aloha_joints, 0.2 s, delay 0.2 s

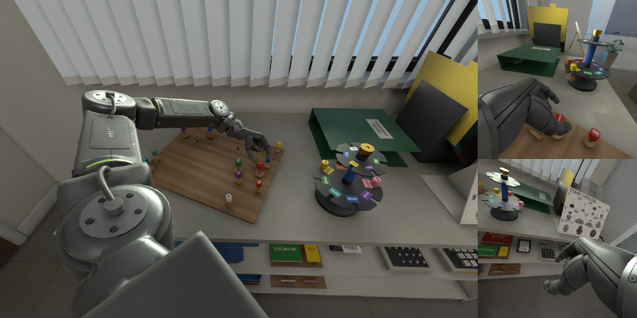R joints 81 93 -75 126 94 -55 24, 423 -299 203, -7 26 -96, 97 25 0, 26, tips 13 13 104, 13 66 106, 5 37 62, -8 34 56, -18 33 50. L joints 79 83 -101 87 153 -48 -31, 467 369 97, -18 -68 -71, -97 25 0, 26, tips 13 -13 105, 13 -66 105, 5 -37 62, -8 -34 55, -18 -32 50. Torso joints 641. Base. Head 49 45. Camera 106 62 554, 46 54 -70, 76 -65 0
[1.374, 1.449, -1.758, 1.516, 2.663, -0.842, -0.540, 0.32, 0.013, -0.013, 0.105, 0.013, -0.066, 0.105, 0.005, -0.037, 0.062, -0.008, -0.034, 0.055, -0.018, -0.032, 0.050, 1.414, 1.617, -1.314, 2.202, 1.640, -0.954, 0.420, 0.32, 0.013, 0.013, 0.104, 0.013, 0.066, 0.106, 0.005, 0.037, 0.062, -0.008, 0.034, 0.056, -0.018, 0.033, 0.050, 0.641, 0.000, 0.000, 0.000, 0.857, 0.780]

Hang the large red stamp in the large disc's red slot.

[1.313, 1.416, -1.766, 1.477, 2.724, -0.817, -0.627, 0.22, 0.013, -0.018, 0.105, 0.013, -0.061, 0.105, 0.005, -0.037, 0.062, -0.008, -0.034, 0.055, -0.018, -0.032, 0.049, 1.414, 1.616, -1.314, 2.202, 1.640, -0.955, 0.421, 0.32, 0.013, 0.013, 0.104, 0.013, 0.066, 0.106, 0.005, 0.037, 0.062, -0.008, 0.034, 0.055, -0.018, 0.033, 0.050, 0.641, 0.000, 0.000, 0.000, 0.855, 0.780]
